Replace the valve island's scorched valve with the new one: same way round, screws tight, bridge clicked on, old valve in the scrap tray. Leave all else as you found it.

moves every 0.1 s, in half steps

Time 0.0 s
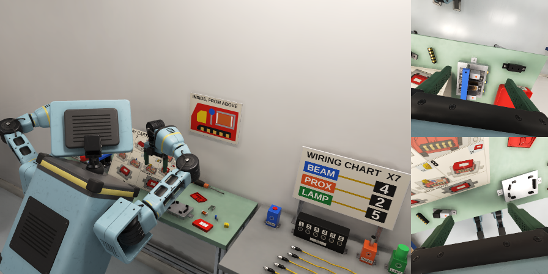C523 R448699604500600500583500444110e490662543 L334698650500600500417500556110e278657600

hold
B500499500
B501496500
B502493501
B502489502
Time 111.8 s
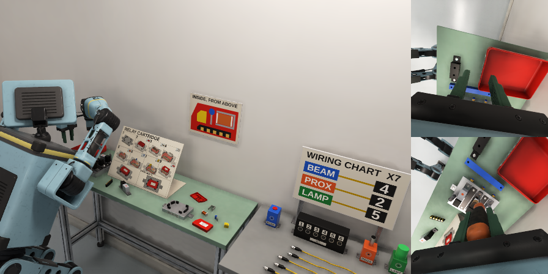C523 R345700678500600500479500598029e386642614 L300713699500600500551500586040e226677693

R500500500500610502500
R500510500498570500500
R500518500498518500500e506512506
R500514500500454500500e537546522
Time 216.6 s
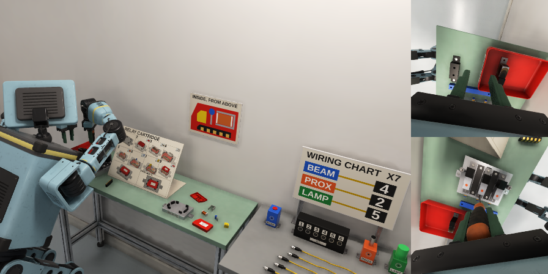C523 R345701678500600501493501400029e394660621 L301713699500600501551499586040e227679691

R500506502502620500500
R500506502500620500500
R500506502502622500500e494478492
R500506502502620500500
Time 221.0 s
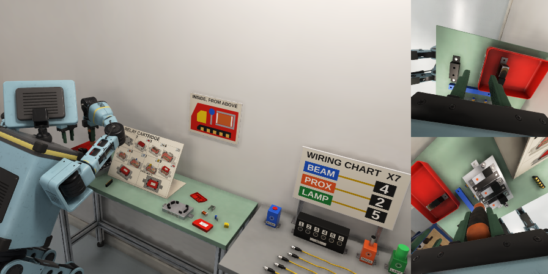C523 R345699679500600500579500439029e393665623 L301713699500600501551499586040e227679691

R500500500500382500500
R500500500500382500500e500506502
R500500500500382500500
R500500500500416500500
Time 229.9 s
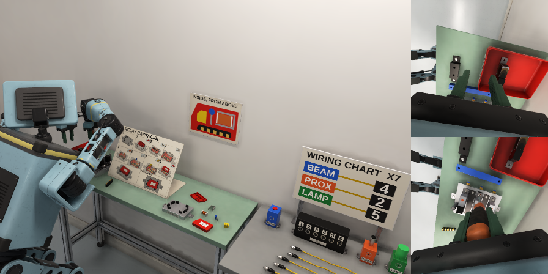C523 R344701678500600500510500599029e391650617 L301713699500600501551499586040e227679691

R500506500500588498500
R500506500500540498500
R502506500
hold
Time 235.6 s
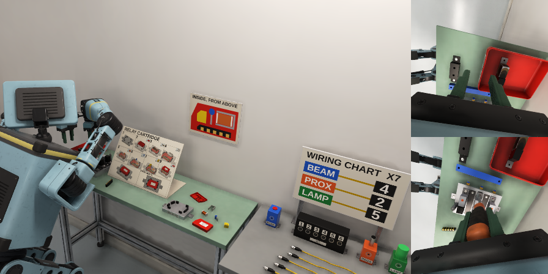C523 R344701678501600500511500599029e389648616 L301713699500600501551499586040e227679691

R502506500500586498500
R502506500500538498500
hold
hold
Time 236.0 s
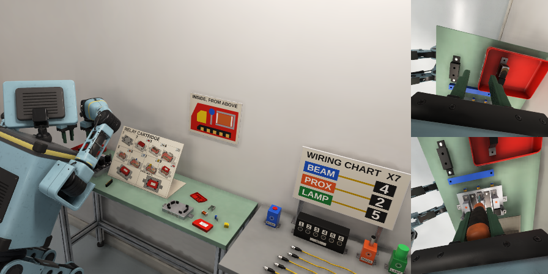C523 R344701678500600500547500588029e388645615 L301713699500600501551499586040e227679691

R502496500
R502488500500494498500
R502486500500452498500
R500494500498406500500
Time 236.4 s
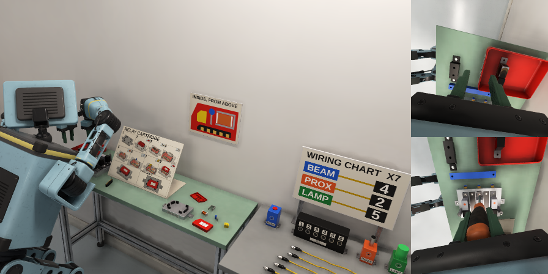C523 R345699678501600500524500597029e388645615 L301713699500600501551499586040e227679691

R500500502498384500500
R500500502500380500500
R500500500500382500500
R500500500500382500500
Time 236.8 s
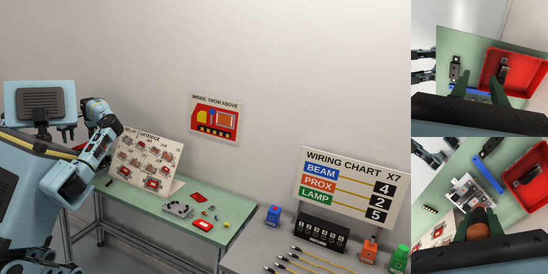C523 R345699678502600500440501580029e391651618 L301713699500600501551499586040e227679691

R500500500500382500500
R500500500500380500500e508516506
R500500500498380500500
R500500500498380500500
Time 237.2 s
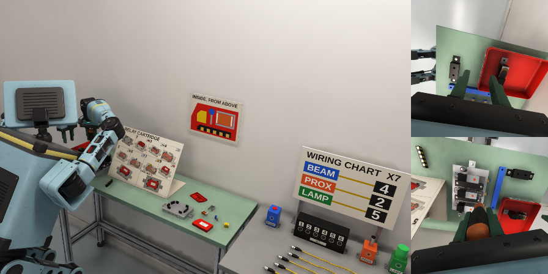C523 R345699678501600500400501503029e393655619 L301713699500600501551499586040e227679691

R500500500500380500500
R500500500500380500500
R498500500500380500500
R498500500500382500500
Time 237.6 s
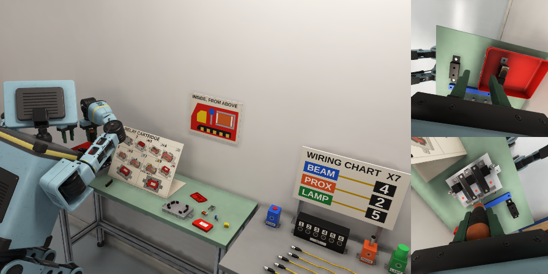C523 R345699678500600501435501424029e394660621 L301713699500600501551499586040e227679691

R500500500500382500500
R500500500498380500500
R500502500498380500500e498510506
R500500500500380500500
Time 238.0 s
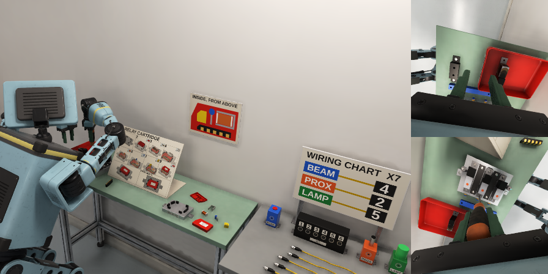C523 R345700679500600500519500402029e394664623 L301713699500600501551499586040e227679691

R500500500500380500500
R500500500500380500500
R500500500500380498500
R500500500500382498500
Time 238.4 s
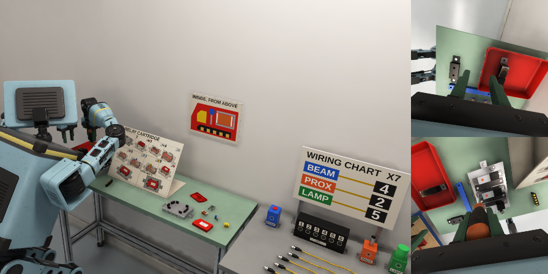C523 R345700679500600500589500454029e394667624 L301713699500600501551499586040e227679691

R500500500498380500500
R500502500498388500500
R500510500500430500500e502502500
R500518498500484500500e506496496
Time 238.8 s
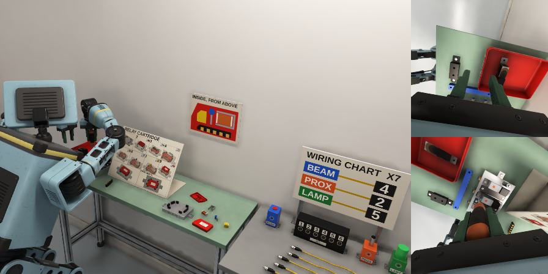C523 R345701678500600499599500516029e394669625 L301713699500600501551499586040e227679691

R500514500500546500500e506494494
R500512500500594498500
R500512502500616500500
R502512502500620500500
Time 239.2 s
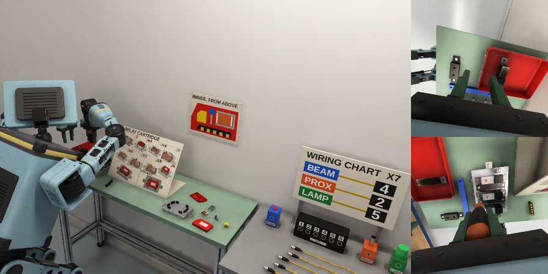C523 R345701678500600500587500450029e394666624 L301713699500600501551499586040e227679691

R502512502500622500500
R502512502500620500500
R500512502500622500500e504488492
R500510502502622500500e502482492
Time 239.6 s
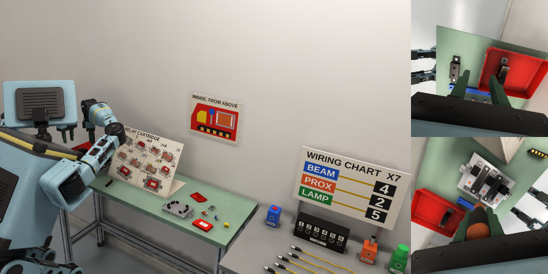C523 R345701678500600500515500401029e395664623 L301713699500600501551499586040e227679691

R500510500502620498500e500482492
R500508502502622500500e500484494
R502508502500622500500e498484494
R502508502500622500500
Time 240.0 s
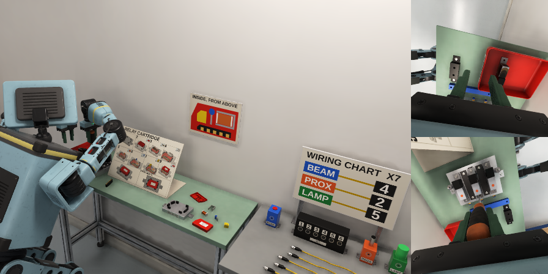C523 R345701678500600500433500426029e394659621 L301713699500600501551499586040e227679691

R500508502502622498500
R500508502502622498500
R502508502502622498500
R502508502502622498500
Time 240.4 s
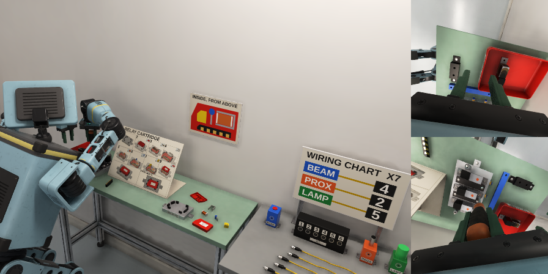C523 R344701678501600501400501507029e393656619 L301713699500600501551499586040e227679691

R502508502502622498500e491474489
R502508502500622498500e487472489
R502508502500622498500
R502508500500620498500
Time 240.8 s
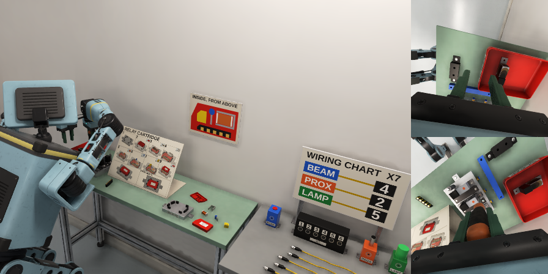C523 R344701678501600500443501582029e391650617 L301713699500600501551499586040e227679691

R502508500502620498500
R502508500500620498500
R502508502500622498500
R502508500500614498500
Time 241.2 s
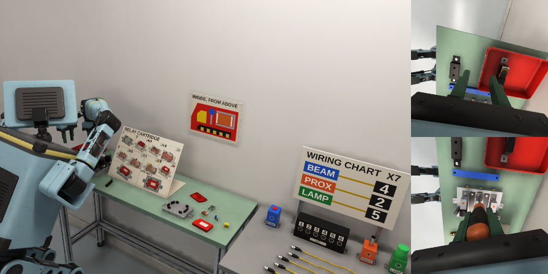C523 R345701678500600499528500596029e388646615 L301713699500600501551499586040e227679691

R502508500500572498500e485482491
hold
hold
hold
R502498500
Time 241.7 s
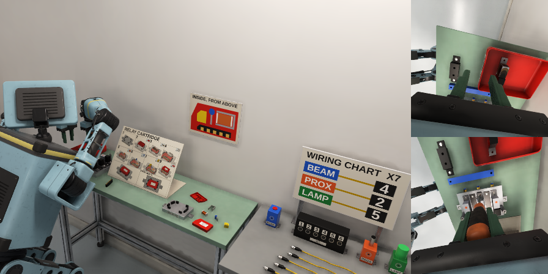C523 R344701678500600500547500588029e386643614 L301713699500600501551499586040e227679691

R502488500500494498500
R500486500500452498500
R498494500498406498500e521534515
R500500500498386500500
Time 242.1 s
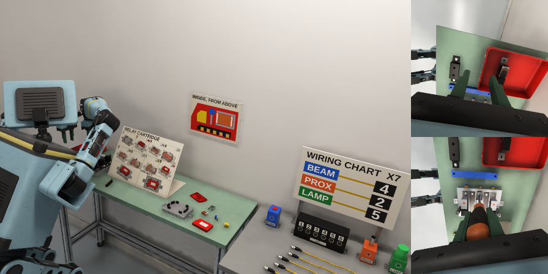C523 R344700678502600499513500599029e388646616 L301713699500600501551499586040e227679691

R502500502500382500500
R500500500500380500500
R500500500500382500500
R500500500498380500500
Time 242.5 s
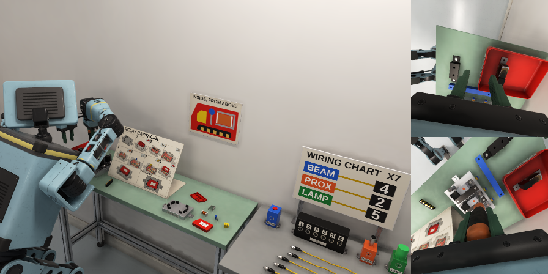C523 R345700678502600500432501573029e391652618 L301713699500600501551499586040e227679691

R500500500500380500500
R500500502500386500500e506512504
R500500500500394500500
R498500500500392500500e504510504
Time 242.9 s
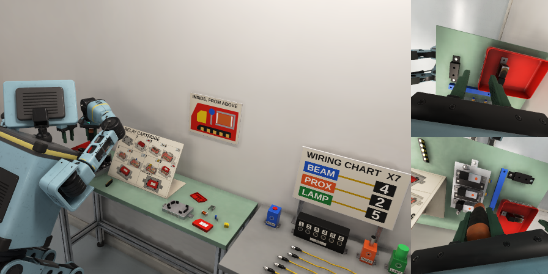C523 R345700678501600501400501496029e393656620 L301713699500600501551499586040e227679691

R500502500500386500500
R500500500498382500500
R500500500498382500500
R500500500500380500500
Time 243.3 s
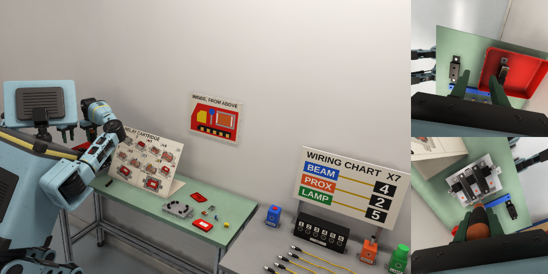C523 R345700678500600501439501421029e394660621 L301713699500600501551499586040e227679691

R500500500500380500500
R500500500500380500500
R498500500500380500500
R498500500500382498500e498508504
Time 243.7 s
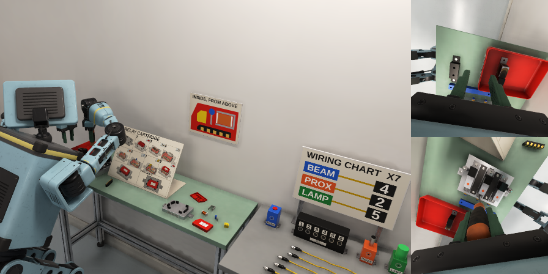C523 R345700679499600501524501403029e395664623 L301713699500600501551499586040e227679691

R500500500498382498500
R500500500498382500500
R500500500498382500500
R502500500500380500500
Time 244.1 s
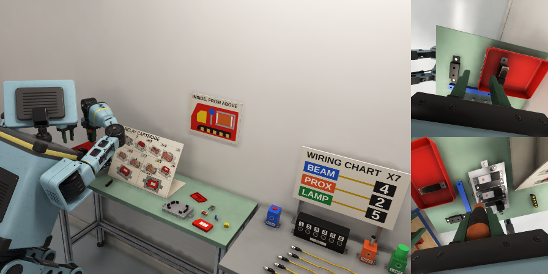C523 R345700678500600499590500457029e394667624 L301713699500600501551499586040e227679691

R500500500500380500500
R500508498500414500500
R500520500
R500518500500526500500
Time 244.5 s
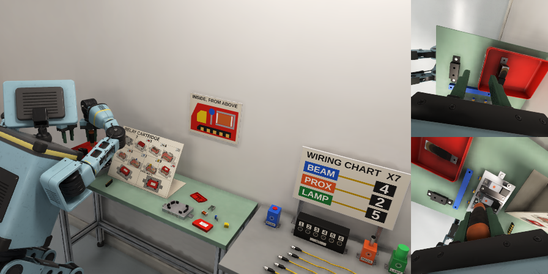C523 R345701678500600500599500516029e394669625 L301713699500600501551499586040e227679691

R502514500500580500500
R502514502498608500500
R502514502498616500500
R500514502500616500500
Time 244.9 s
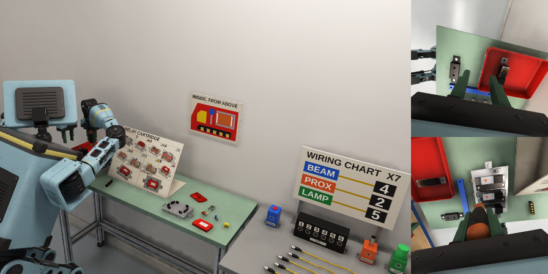C523 R345701678500600500586500450029e395668624 L301713699500600501551499586040e227679691

R500514500500616500500
R500514502500618500500
R500514502500620500500
R500514502500622500500
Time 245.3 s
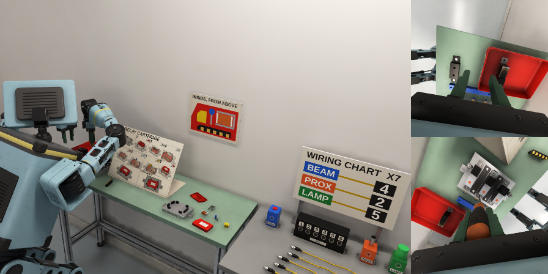C523 R345701678500600500517500401029e395666623 L301713699500600501551499586040e227679691

R500512502500620500500
R502512502502622500500
R502512502502624500500
R502512502500622500500
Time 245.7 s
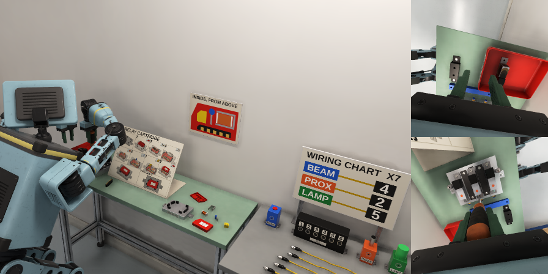C523 R345701678500600501434501425029e395663622 L301713699500600501551499586040e227679691

R500512502500620498500
R500512502500622498500
R502512502500622498500
R502512502502622498500e496480492
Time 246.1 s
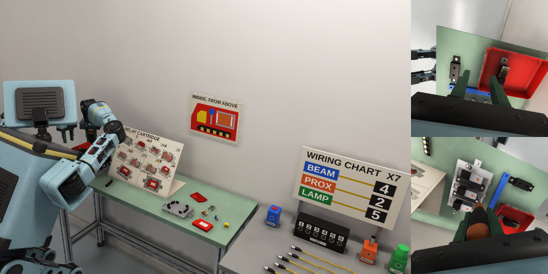C523 R344701678501600501400501504029e394660621 L301713699500600501551499586040e227679691

R502512502500622498500e494480492
R502512502500624498500e494482492
R502512502500624498500e492480492
R502512500500602498500
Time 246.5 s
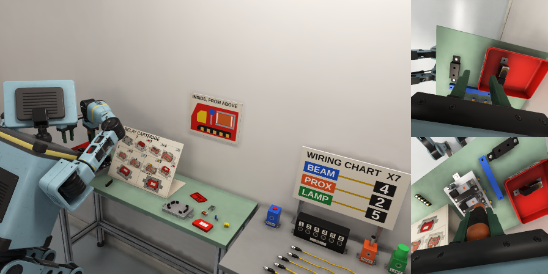C523 R344701678501600500440500580029e393655619 L301713699500600501551499586040e227679691

R502512500500556498500
hold
hold
R504502502500498500500 L510504497500484500494
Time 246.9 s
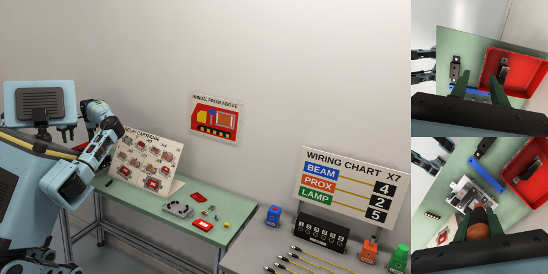C523 R344701678501600501459500591029e392654619 L301713699500600501551499586040e227679691

R504488500500490500500 L521508489498466500500
R504458500500492498500 L533512480498446500500
R506430496 L542516472500430500500
R515422481502500500500 L546518469500422500500e538486508
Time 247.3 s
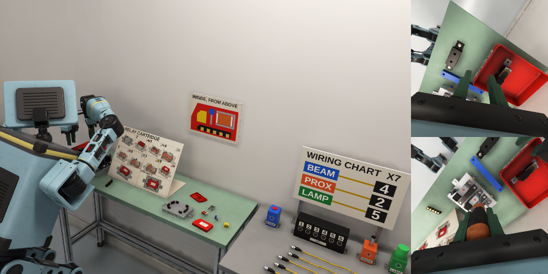C523 R345693678502600501454500589029e391651618 L307716695500600501515499599034e232679693

R534428464506502502500 L548518467500418500500
R559454443508502502500 L550516467500416500500
R575484426510502503500 L550518467498418500500
R579500421510504503500 L548518469498418500500
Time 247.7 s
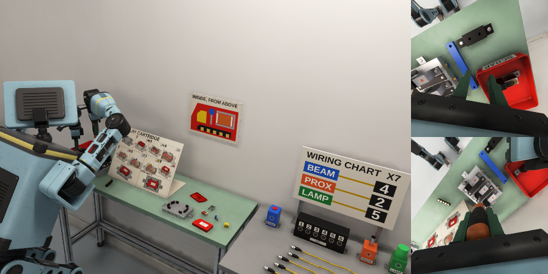C523 R356683667500600507455494589029e405646606 L318720688500600500455500589034e242676695

R579500419510504503500 L548520469498418500500e548492505
R579500419510504503500 L542528472500428500500e542490502
R581502419510504503500e587530411 L531536480500444500500
R579502421510504503500e579542413 L517538489500468500500
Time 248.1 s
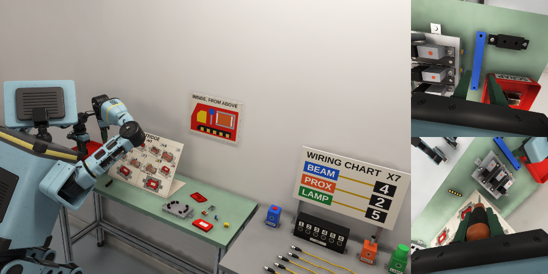C523 R374684649499599515458485590029e426649587 L326725683500600500416500555034e251675695

R581500421510504503500e570540402 L506536496
R581500419510504503500e560540393 L500524498
R579500419510502503500e549540389
R581502419510502503500
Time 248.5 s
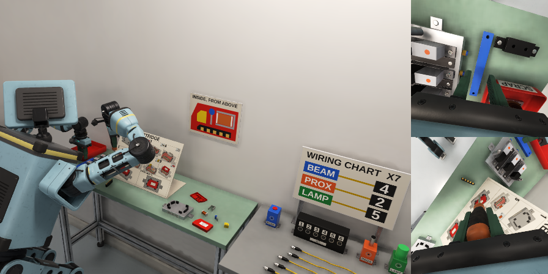C523 R391684631497597524461477589029e439658564 L327731682500600500414500550034e251677696

R579500421510504503500
R573500424508504502500
R564500434508502500500e513556415
R549500451506502500500
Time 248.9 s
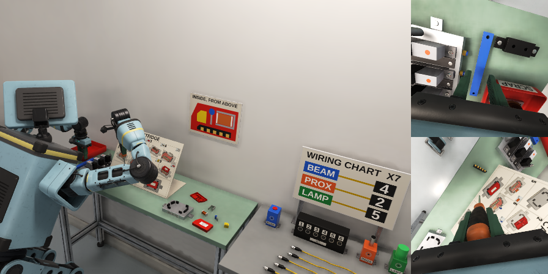C523 R407684615496595531463470588029e444669541 L327731682500600500414500550034e251678696

R532500468
R515500487
R504500498500500500500
hold
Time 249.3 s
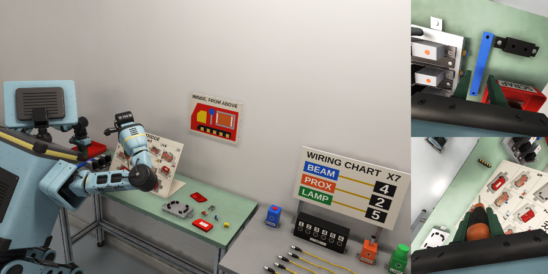C523 R411684611496595532464469588029e444673536 L327731682500600500414500550034e251678696

hold
L500516500
L500532500
L498542500
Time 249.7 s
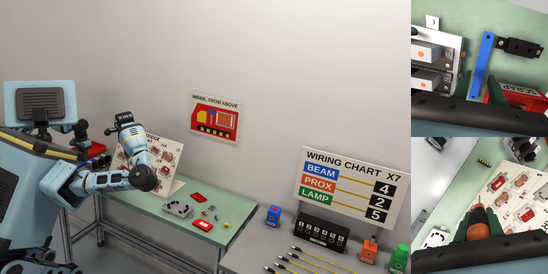C523 R411684611496595532464469588029e444673536 L327735682500600500414500550034e251679696

L498542500500498500500
L500538500
L500532498
L500518498
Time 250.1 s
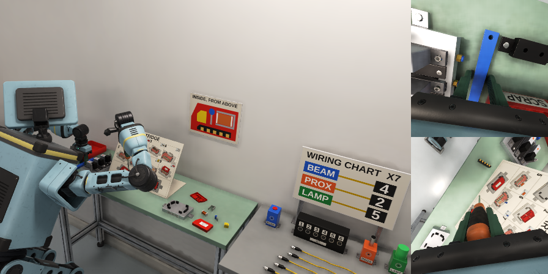C523 R411684611496595532464469588029e444673536 L327743682500600500413500550034e252684697

hold
hold
L500500500500500500466
hold
hold
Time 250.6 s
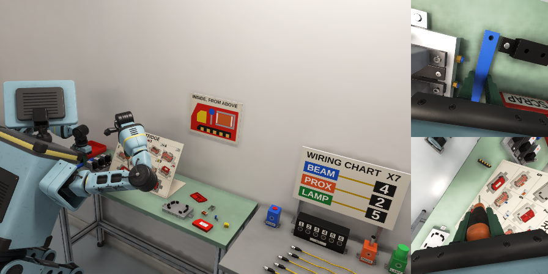C523 R411684611496595532464469588029e444673536 L327743682500600500413500550021e252684697

hold
hold
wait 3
L500482500
L500460502
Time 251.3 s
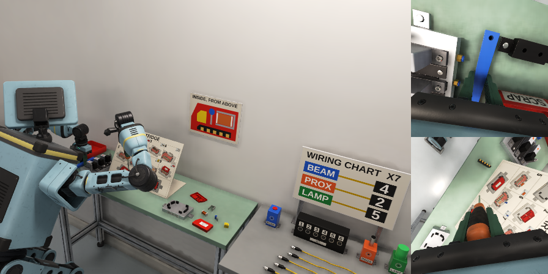C523 R411684611496595532464469588029e444673536 L327740682500600500413500550021e252684697

L500434502
L504416498e506452492
L523408491
L547414483
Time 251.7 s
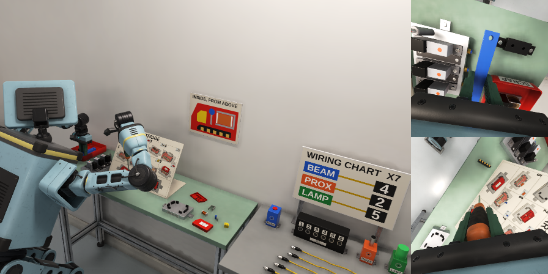C523 R411684611496595532464469588029e444673536 L332720680500600500413500550021e257673695

L576448470
L596482464
L596500462e597488482
L586502465
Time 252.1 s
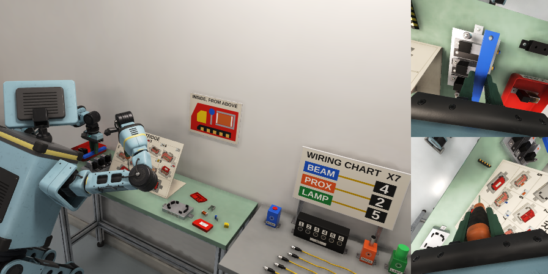C523 R411684611496595532464469588029e444673536 L350718673499600500413499550021e273670692

L564500476
L541502484
L518500493
hold
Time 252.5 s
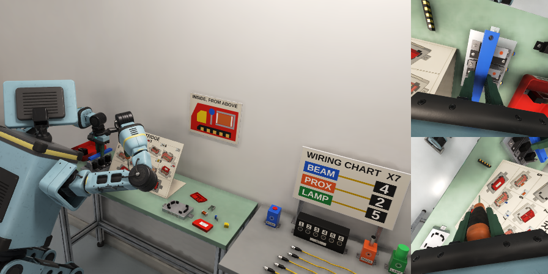C523 R411684611496595532464469588029e444673536 L357718670500600500413500550021e283670689

L500500502
hold
L500502500
L500512500502502498500
L498522500
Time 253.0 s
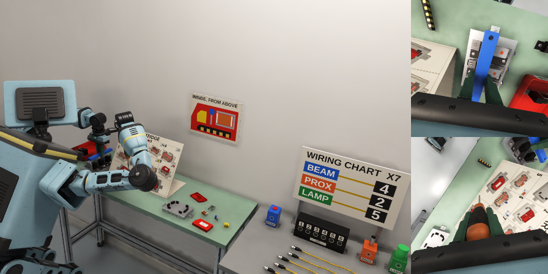C523 R411684611496595532464469588029e444673536 L357719670500600501413500550021e283670690

L498526500
L500522500
L500518500
L500516500502500500500
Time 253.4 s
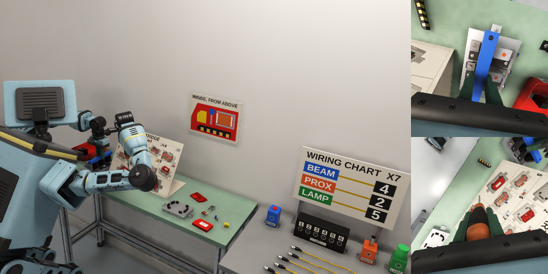C523 R411684611496595532464469588029e444673536 L357724670501600501414500550021e283673690

hold
hold
hold
L500514500
L500522500
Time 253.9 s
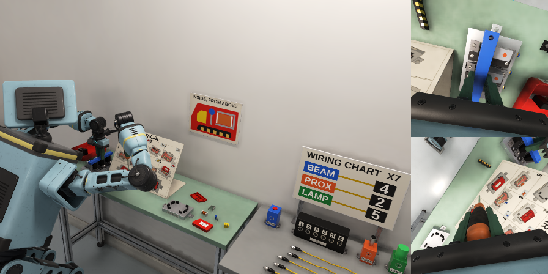C523 R411684611496595532464469588029e444673536 L357724670500600501414500550021e283673690

L500528500
L500532500
R502500502
hold
L498522500
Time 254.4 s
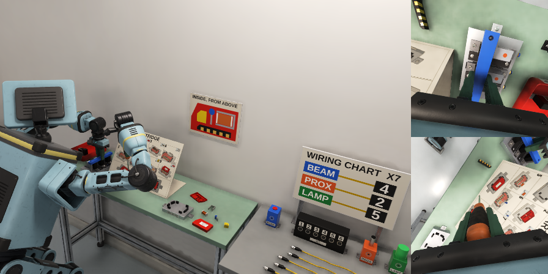C523 R411684611496595532464469588029e444673536 L357725670501600502414500550021e283674691

L498514500e498498500
L500504500
L500498500
L500496500
